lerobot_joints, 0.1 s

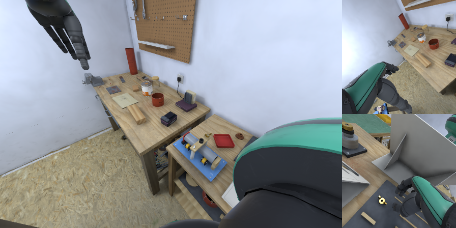R joints 5 102 -91 62 -21 76 -4, -48 -664 91, -12 -5 -99, -33 94 -1, 24, tips 15 27 124, 24 66 125, 6 66 125, -10 40 66, -21 39 59. L joints 101 12 -57 82 58 -110 57, 497 -7 544, 0 0 -100, -100 0 0, 96, tips 15 12 123, 21 -106 124, 4 -106 125, -13 -107 122, -28 -104 102. Torso joints 404. Base. Head -30 38. Camera 79 -43 625, 68 -39 -62, -50 -87 0
{"right_j1.pos": 5.3, "right_j2.pos": 102.4, "right_j3.pos": -91.1, "right_j4.pos": 61.9, "right_j5.pos": -20.8, "right_j6.pos": 75.6, "right_j7.pos": -4.3, "right_grip.pos": 25, "right_thumb_x.pos": 14.8, "right_thumb_y.pos": 27.4, "right_thumb_z.pos": 123.9, "right_index_x.pos": 23.6, "right_index_y.pos": 66.3, "right_index_z.pos": 125.5, "right_middle_x.pos": 5.8, "right_middle_y.pos": 66.3, "right_middle_z.pos": 124.9, "right_ring_x.pos": -9.6, "right_ring_y.pos": 40.3, "right_ring_z.pos": 65.6, "right_little_x.pos": -21.3, "right_little_y.pos": 38.7, "right_little_z.pos": 59.2, "left_j1.pos": 100.6, "left_j2.pos": 11.8, "left_j3.pos": -57.2, "left_j4.pos": 81.9, "left_j5.pos": 58.2, "left_j6.pos": -109.9, "left_j7.pos": 56.6, "left_grip.pos": 100, "left_thumb_x.pos": 15.1, "left_thumb_y.pos": 12.0, "left_thumb_z.pos": 123.1, "left_index_x.pos": 21.1, "left_index_y.pos": -105.7, "left_index_z.pos": 124.2, "left_middle_x.pos": 4.0, "left_middle_y.pos": -106.2, "left_middle_z.pos": 125.3, "left_ring_x.pos": -12.5, "left_ring_y.pos": -106.9, "left_ring_z.pos": 121.5, "left_little_x.pos": -28.1, "left_little_y.pos": -104.4, "left_little_z.pos": 102.2, "t1.pos": 404.1, "forward.pos": 0.0, "left.pos": 0.0, "turn_left.pos": 0.0, "pan.pos": -30.0, "tilt.pos": 38.1}

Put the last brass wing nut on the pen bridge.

{"right_j1.pos": 4.1, "right_j2.pos": 97.9, "right_j3.pos": -92.7, "right_j4.pos": 57.0, "right_j5.pos": -23.3, "right_j6.pos": 73.7, "right_j7.pos": -10.4, "right_grip.pos": 25, "right_thumb_x.pos": 14.9, "right_thumb_y.pos": 27.2, "right_thumb_z.pos": 124.0, "right_index_x.pos": 23.6, "right_index_y.pos": 66.4, "right_index_z.pos": 125.4, "right_middle_x.pos": 5.8, "right_middle_y.pos": 66.3, "right_middle_z.pos": 124.9, "right_ring_x.pos": -9.6, "right_ring_y.pos": 40.3, "right_ring_z.pos": 65.6, "right_little_x.pos": -21.2, "right_little_y.pos": 38.6, "right_little_z.pos": 59.2, "left_j1.pos": 100.6, "left_j2.pos": 11.7, "left_j3.pos": -57.2, "left_j4.pos": 81.8, "left_j5.pos": 58.2, "left_j6.pos": -109.9, "left_j7.pos": 56.6, "left_grip.pos": 100, "left_thumb_x.pos": 15.1, "left_thumb_y.pos": 12.0, "left_thumb_z.pos": 123.1, "left_index_x.pos": 21.1, "left_index_y.pos": -105.7, "left_index_z.pos": 124.2, "left_middle_x.pos": 4.0, "left_middle_y.pos": -106.2, "left_middle_z.pos": 125.3, "left_ring_x.pos": -12.5, "left_ring_y.pos": -106.9, "left_ring_z.pos": 121.5, "left_little_x.pos": -28.1, "left_little_y.pos": -104.4, "left_little_z.pos": 102.2, "t1.pos": 404.0, "forward.pos": 0.0, "left.pos": 0.0, "turn_left.pos": 0.0, "pan.pos": -30.1, "tilt.pos": 38.1}
